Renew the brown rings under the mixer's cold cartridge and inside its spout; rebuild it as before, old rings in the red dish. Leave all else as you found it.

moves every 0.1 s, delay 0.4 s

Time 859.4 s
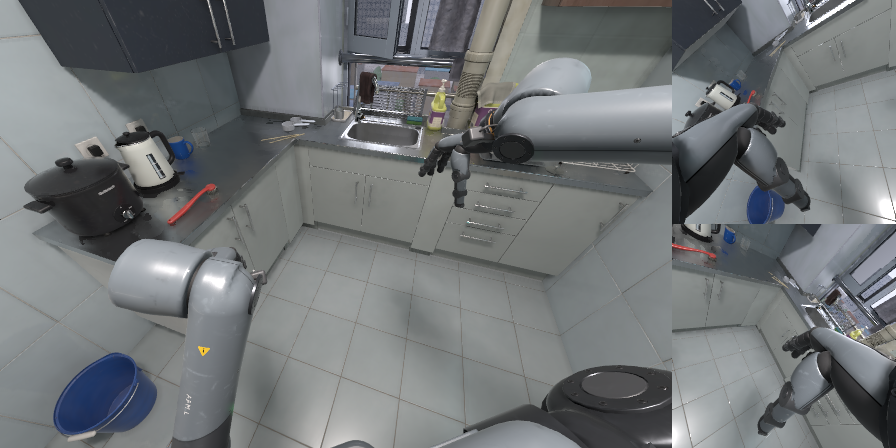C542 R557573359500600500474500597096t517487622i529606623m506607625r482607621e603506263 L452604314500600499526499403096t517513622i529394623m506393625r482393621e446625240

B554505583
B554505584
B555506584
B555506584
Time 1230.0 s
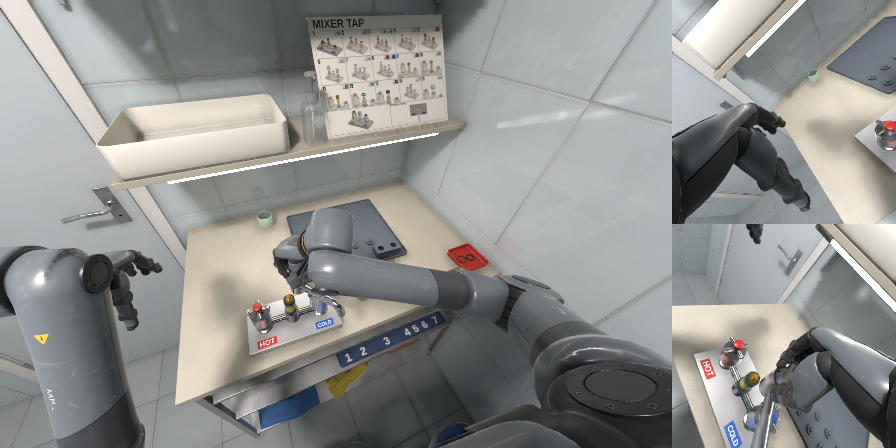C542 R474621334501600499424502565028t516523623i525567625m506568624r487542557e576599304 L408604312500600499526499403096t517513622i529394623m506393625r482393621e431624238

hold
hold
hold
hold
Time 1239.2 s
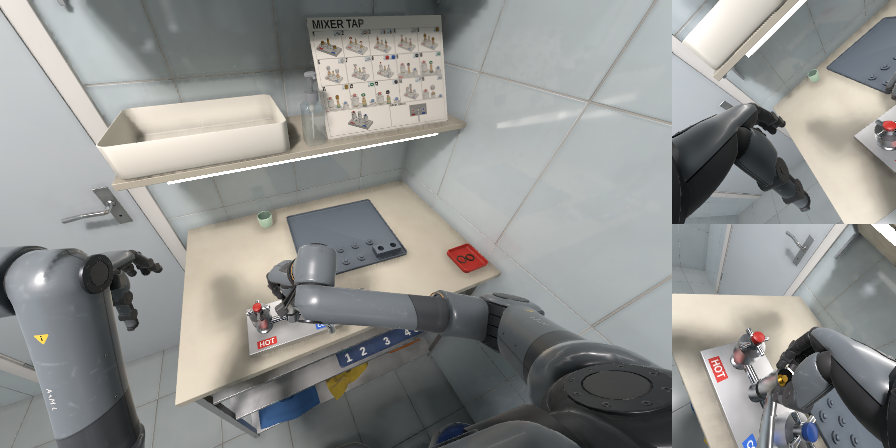C542 R470640333502600499424502565028t515523623i525566624m506568624r486543557e575604299 L408604312500600499526499403096t517513622i529394623m506393625r482393621e431624238

R500501500
hold
hold
R500500501500500500500t504534489i499483495m500484494
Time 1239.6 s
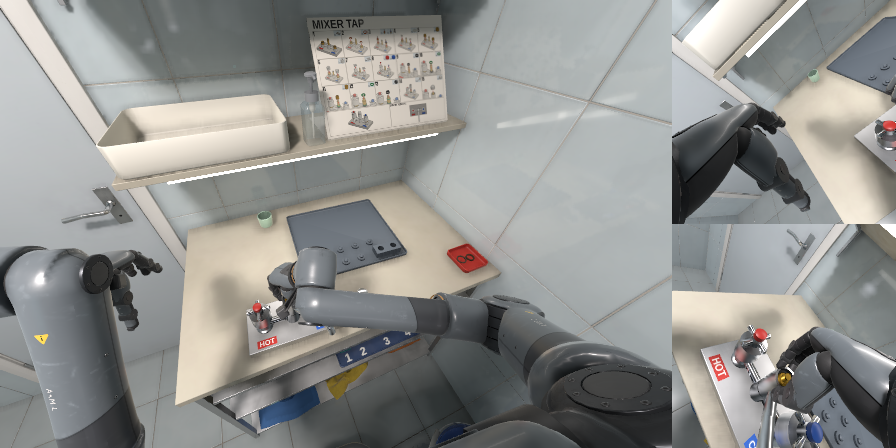C542 R470642333502600499424502565028t515523623i525566624m506568624r486543557e575605298 L408604312500600499526499403096t517513622i529394623m506393625r482393621e431624238

Rt501512498i500494499m500494499
Rt500499500i500501500m500501500
hold
R501500500t500500499i500502500m500502500
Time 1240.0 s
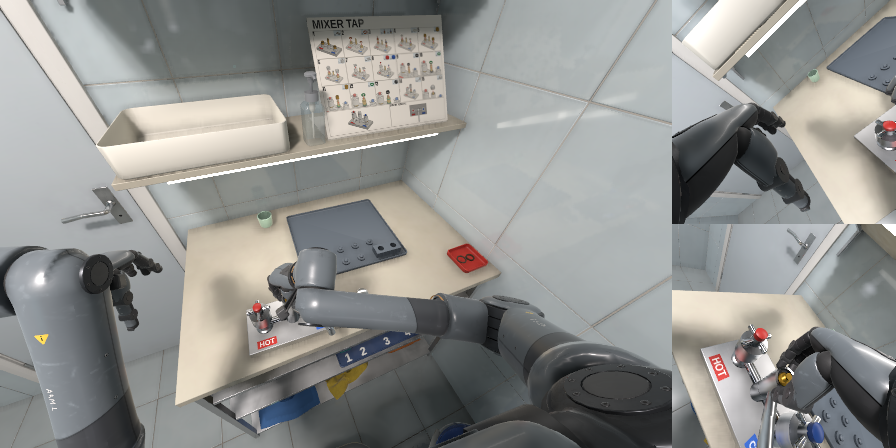C542 R470642333502600499424502565028t515523623i525566625m506568624r486543557e575605298 L408604312500600499526499403096t517513622i529394623m506393625r482393621e431624238

Rt500500499i500503500m500503500
Rt500496499i501506500m500506500r500499501
Rt501492500i501511500m500511500r500499505
Rt502491500i501510500r500497506
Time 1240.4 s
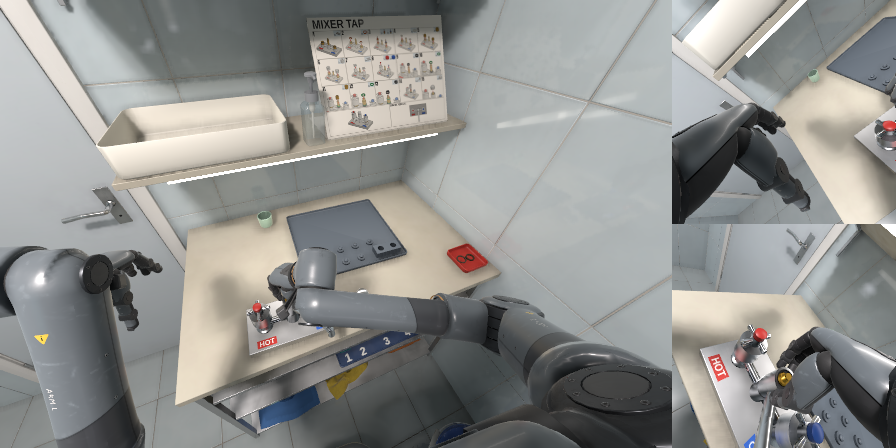C542 R470642333502600499424502566033t515519624i525568625m506570625r486543557e575605298 L408604312500600499526499403096t517513622i529394623m506393625r482393621e431624238

Rt501496501m500505500r500498507
Rr500499505
Rt500502500i500501500
R500498500
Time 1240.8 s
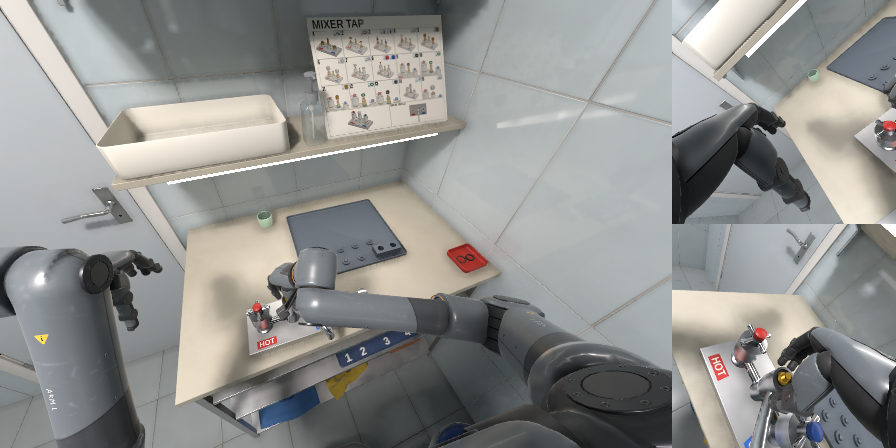C542 R471642333502600499425502566050t516512623i526578625m506580625r487541561e575605298 L408604312500600499526499403096t517513622i529394623m506393625r482393621e431624238

R500491500r500500501
R500483500e501494507
R501479500e501492508
R503479500
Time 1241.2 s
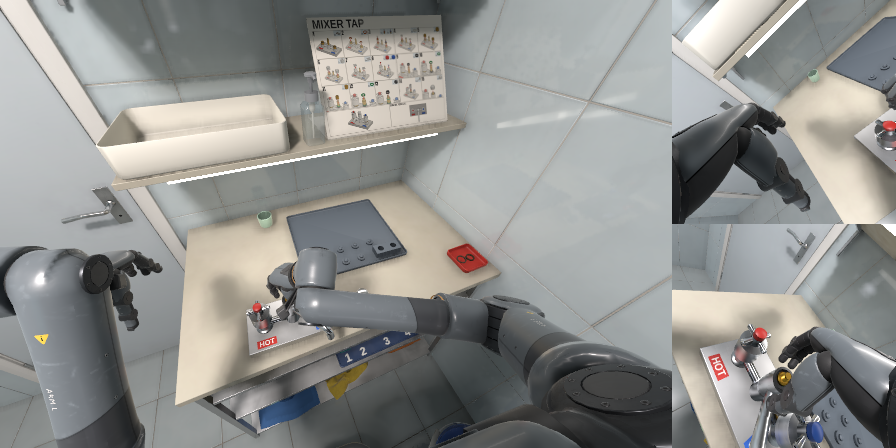C542 R470642333502600499424502565052t517512623i527580625m506581625r487540566e575605298 L408604312500600499526499403096t517513622i529394623m506393625r482393621e431624238

R514483504500501500500
R527488509500502500500
R539494514500503501500
R546498517500505501500
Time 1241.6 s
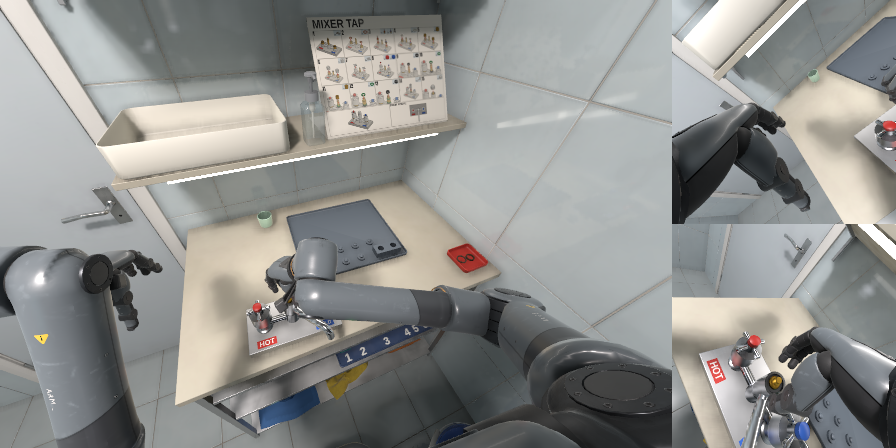C542 R471634333502600499425502566052t517512623i527581625m506581625r487540567e576602301 L408604312500600499526499403096t517513622i529394623m506393625r482393621e431624238

R550501517500506500500
R549504517501505500500
R545514516501505500500
R541525515500506500500
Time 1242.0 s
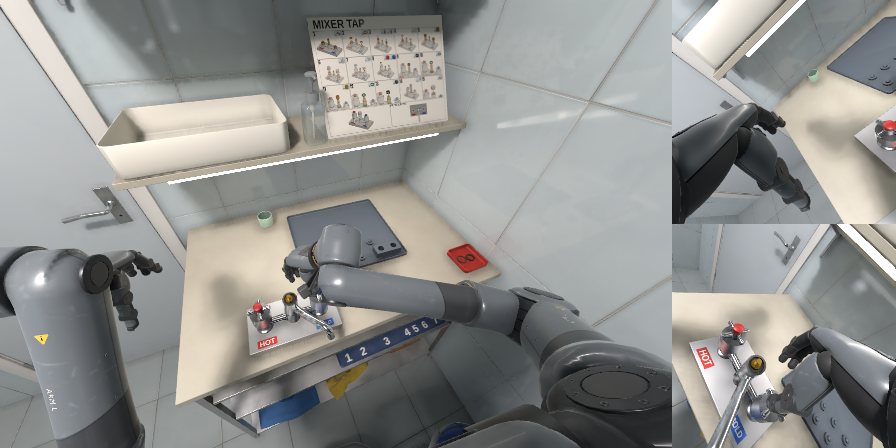C542 R487630338501600499428501569052t517512623i527581625m506581625r487540567e589598296 L408604312500600499526499403096t517513622i529394623m506393625r482393621e431624238

R536534514500506500500
R531539512500506501500e512500481
R526539510501505500500e508503484
R523536508501504500500
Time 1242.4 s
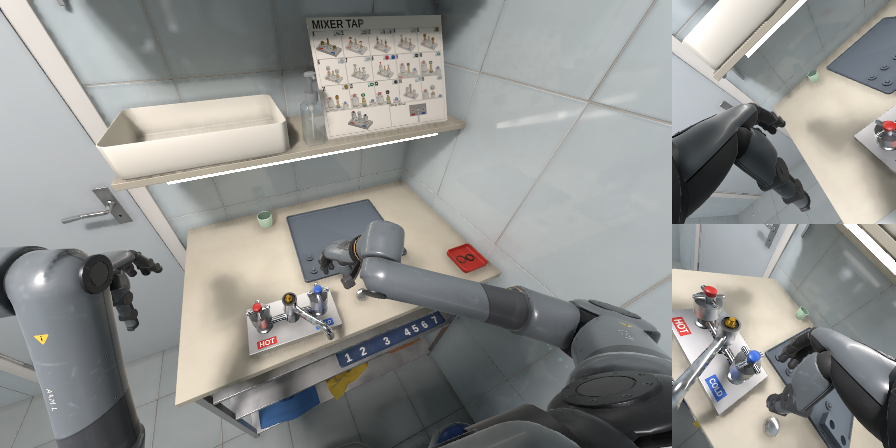C542 R507636345500600500434501575052t517512623i527581625m506581625r487540567e603593286 L408604312500600499526499403096t517513622i529394623m506393625r482393621e431624238

R517530506500503500500
R512524505500502500500
R507514503
hold
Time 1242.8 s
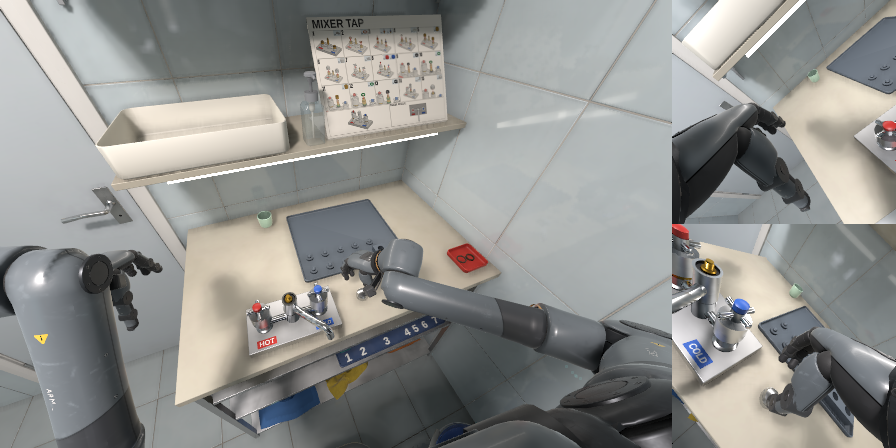C542 R519652350500600500439500580052t517512623i527581625m506581625r487540567e607594278 L408604312500600499526499403096t517513622i529394623m506393625r482393621e430624238

hold
hold
hold
hold
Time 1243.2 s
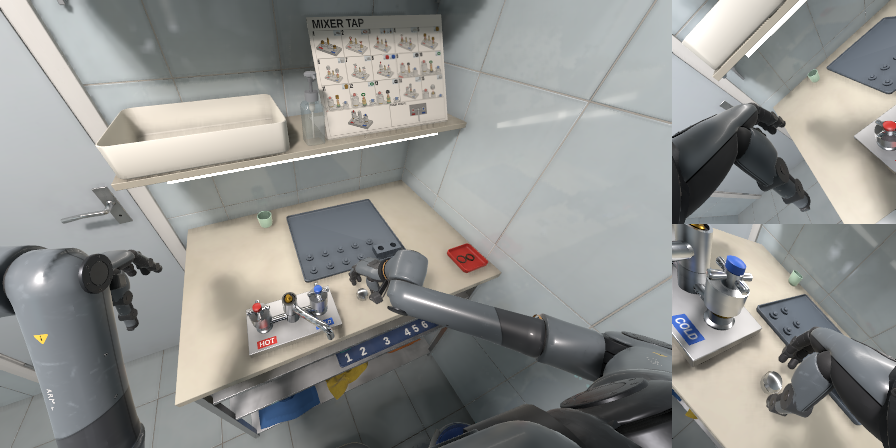C542 R523659351500600500441500581052t517512623i527581625m506581625r487540567e607595277 L408604312500600499526499403096t517513622i529394623m506393625r482393621e430624238

R499499500
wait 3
R499501502500506500500t500498500i500502500m500502500
R498503503500512501500
R499507502i500502500
R500512500500503500500
R500514500
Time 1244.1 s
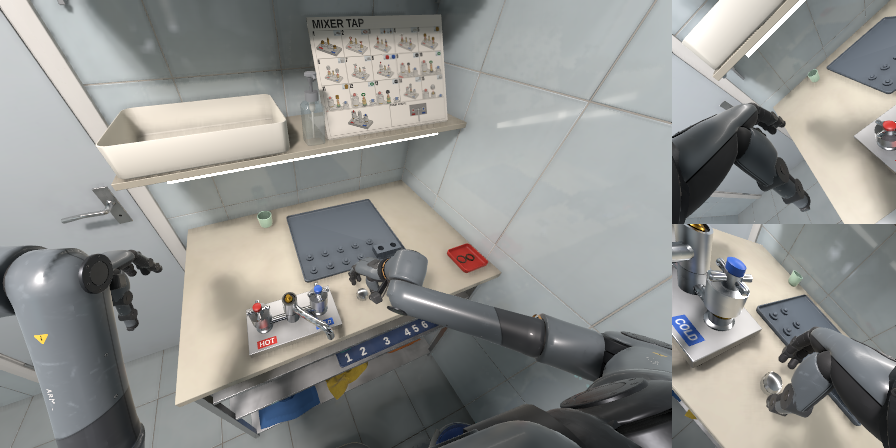C542 R522659351500600500442500581052t517512623i527581625m506581625r487540567e606597276 L408604312500600499526499403096t517513622i529394623m506393625r482393621e430624238

R500513500
R500510500
R500508500
R500506500
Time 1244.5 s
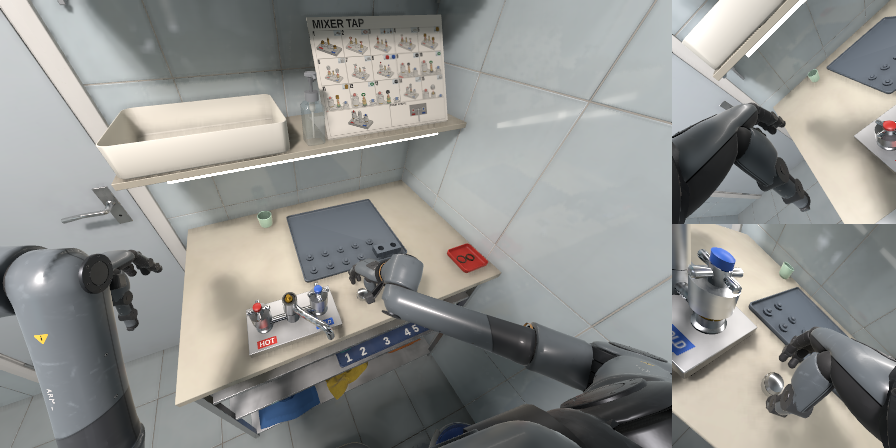C542 R522663352499600500450499587056t517511623i527583625m506583625r487540567e603601274 L408604312500600499526499403096t517513622i529394623m506393625r482393621e431624238

R500504500
hold
hold
hold
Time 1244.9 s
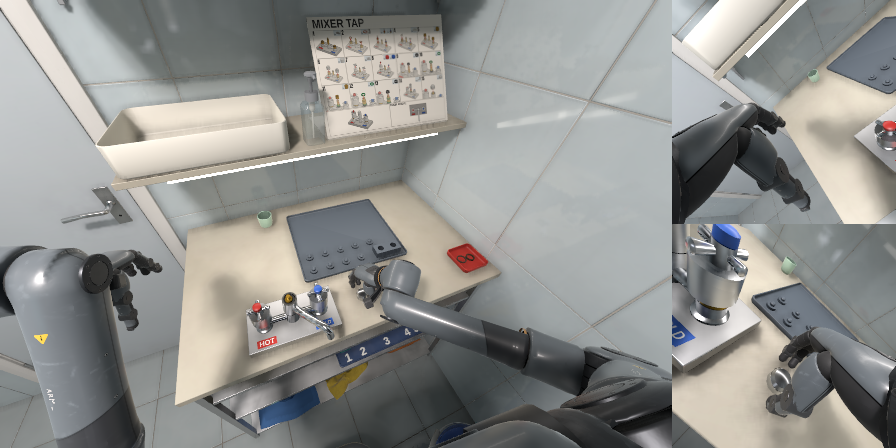C542 R522667352499600500450499587056t517511623i527583625m506583625r487540567e602602274 L408604312500600499526499403096t517513622i529394623m506393625r482393621e430624238

hold
R500501500
Rt500500501
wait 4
Rt500504500i500495500m500495500
R501502499500500500500
Ri500495500m500495500
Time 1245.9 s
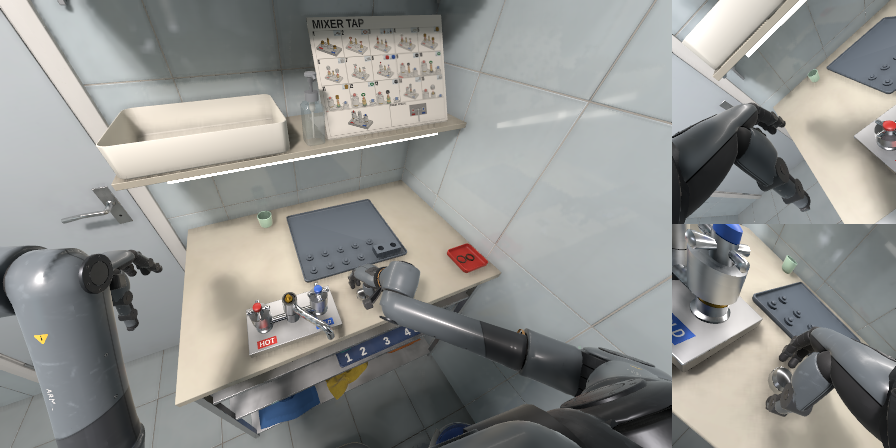C542 R522668352499600500450500587056t517511624i527583625m506583625r487540567e602603274 L408604312500600499526499403096t517513622i529394623m506393625r482393621e430624238

Ri500495500m500495500
Rt500504500i500495500m500495500
R500502501i500495500m500495500
Ri500495500m500495500
Rt500505500i500495500m500495500
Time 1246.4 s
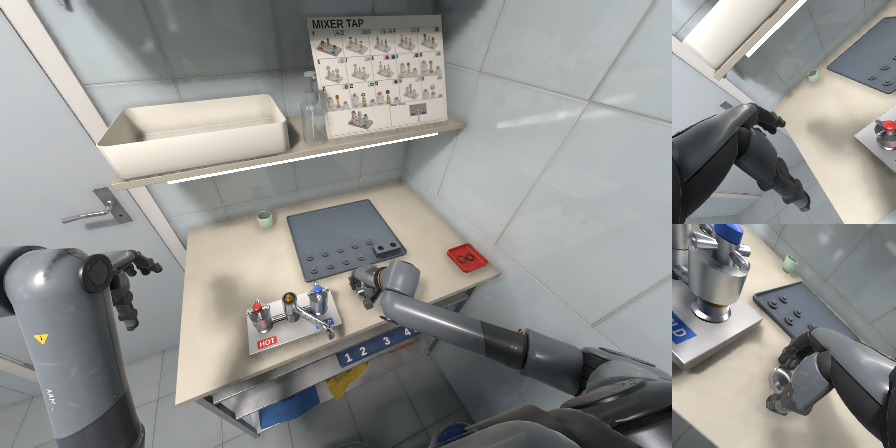C542 R522668352499600500450500587049t516512624i526578625m506578625r487540567e602602274 L408604312500600499526499403096t517513622i529394623m506393625r482393621e430624239

Rt500506500i500495500m500495500
Ri500495500m500495500
Rt501507500i499495500m500495500
Rt501508499i499494500m500495500
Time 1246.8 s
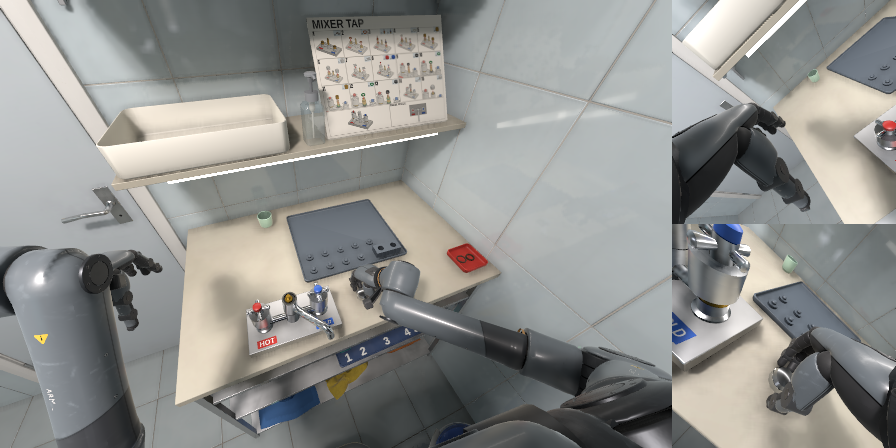C542 R522668352499600500450500587042t516513624i526571625m506571625r487540567e602602274 L408604312500600499526499403096t517513622i529394623m506393625r482393621e430624239

Rt501508499i499494500m500494500
Rt501511499i500496499m500496499
Rt502528494i499489496m500489495r500500498
Rt504543485i499481492m500483491r500500497
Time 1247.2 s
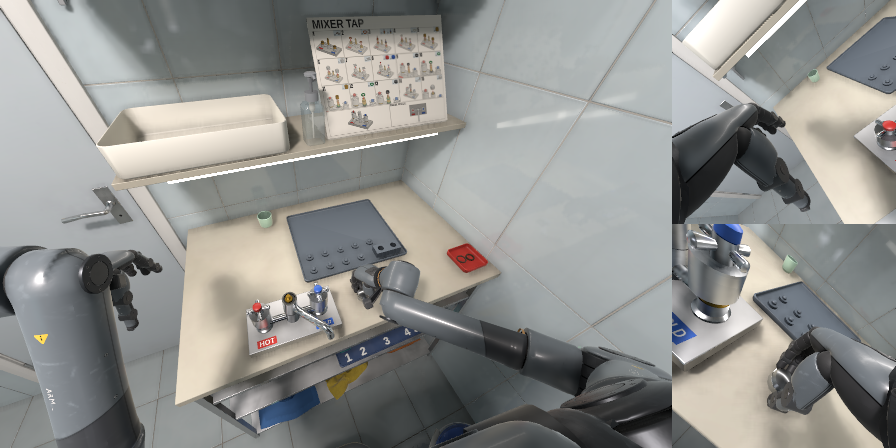C542 R522668352499600499450500587033t516515624i525565625m506565625r487540567e602602274 L408604312500600499526499403096t517513622i529394623m506393625r482393621e430624239

R501501500t505548481i498479491m500480489r500500497
R501498501t506548480i498477490m500478489r500500497
R500495501t506547481r500500497
R500492500t507546481r500500497
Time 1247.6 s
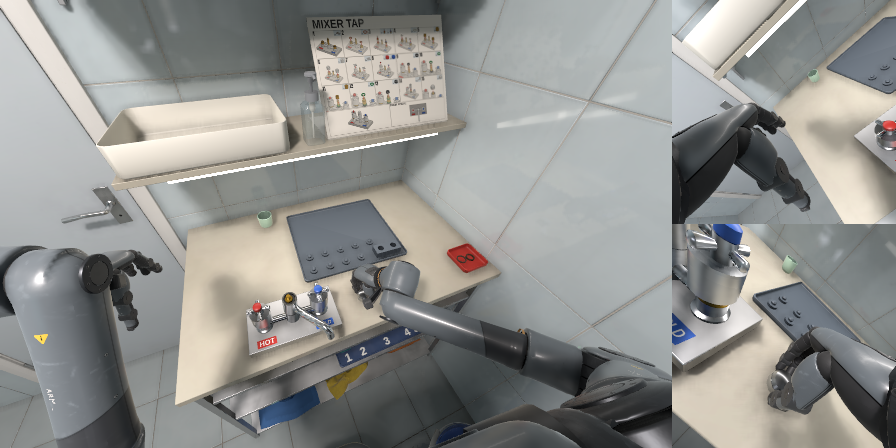C542 R522668352499600500450500587029t516517624i525563625m506563625r487540565e602603274 L408604312500600499526499403096t517513622i529394623m506393625r482393621e430624239

R498486499t507540485i498480492m500479490r500500497
R495480497t506534489i499483494m500482492r500500497
R490473496t507538487i498481493m500480491
R485466494500499500500t507543484i498479492m500478489r500501498
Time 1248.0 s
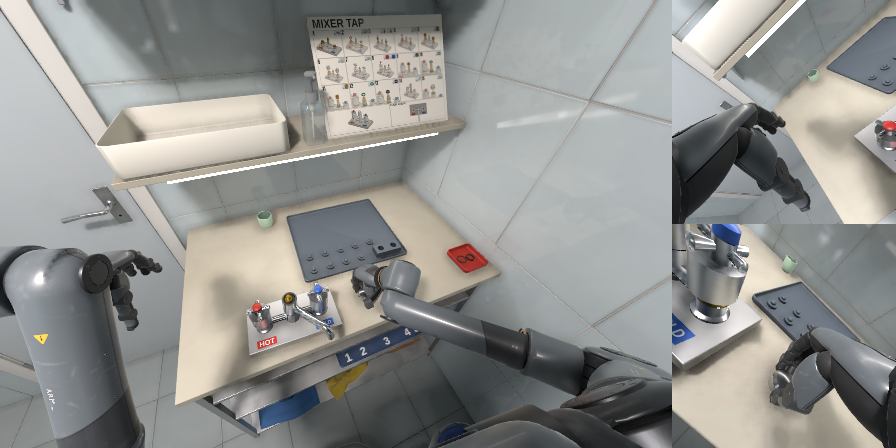C542 R522666352499600500450500587027t514520624i525562625m506564625r487540562e602602274 L408604312500600499526499403096t517513622i529394623m506393625r482393621e430624238

R480460492t507546481i498476490m500477488e499492514
R477457491500499499500r500501499
R475456490500498499500r500501499
R473457489i498477490r500502499
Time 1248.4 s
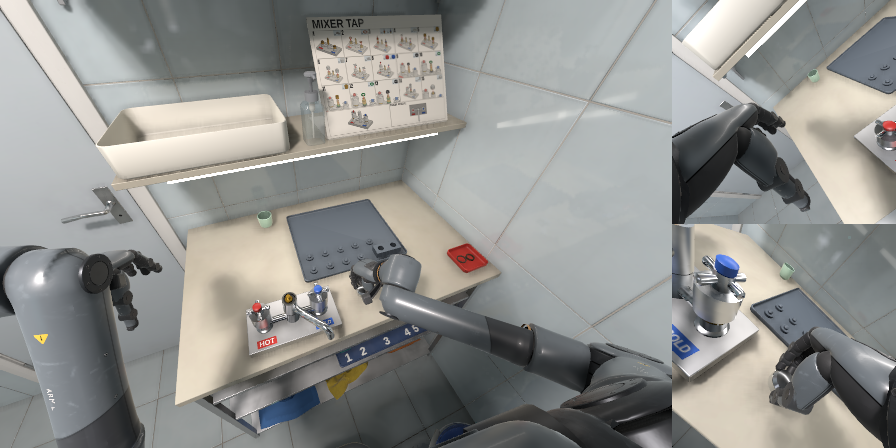C542 R519657351499600500450499587027t516519624i525563625m506564625r487540558e603600276 L408604312500600499526499403096t517513622i529394623m506393625r482393621e430624238

R469465487499499500500
R461477484499499500500
R455488483500498500500
R453496482
